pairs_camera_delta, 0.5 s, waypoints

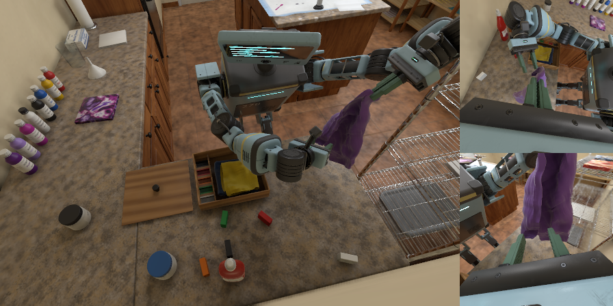R 299 -28 719, 68 -29 68, 73 35 -58, 46. L 396 -161 600, -65 55 53, -20 -79 57, 3. Base. Camera 1763, -5 -57 -82

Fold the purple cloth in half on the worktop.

R: position x=+12 y=-6 z=+11 rotation rx=+0.1 ry=+0.1 rz=+0.0 | L: position x=+0 y=+0 z=+0 rotation rx=+0.0 ry=-0.1 rz=+0.0 grip=+1 | base forward=+0 left=+0 turn_left=+0.0
